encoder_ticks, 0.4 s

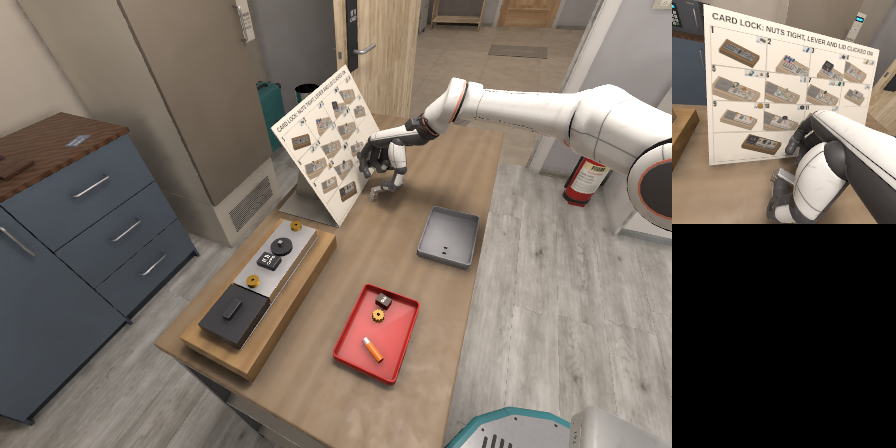R joints 40 41 65 24 56 -45, 740 -372 59, 13 34 -93, 93 -37 -1, 28, tips 23 32 155, 24 100 156, 8 62 105, -14 57 94, -31 55 84. Torso joints 385. Base. Camera 444 241 581, 41 -58 -70, -85 -53 -7
2500,2519,2787,2316,2683,1534,28,23,32,155,24,100,156,8,62,105,-14,57,94,-31,55,84,385,0,0,2048

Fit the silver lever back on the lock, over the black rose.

2499,2517,2796,2320,2673,1539,22,24,39,155,24,95,156,9,62,105,-14,58,93,-30,55,84,384,0,0,2048
